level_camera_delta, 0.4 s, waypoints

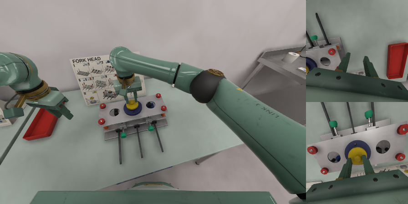R -107 381 344, 0 100 0, -96 0 -26, 31. L -362 348 232, 0 100 -1, -99 0 15, 40. Base. Head 0 49. Camera 552, 0 75 66, 100 0 0

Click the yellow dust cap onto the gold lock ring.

R570464486500502500500 L500500500 B500500500
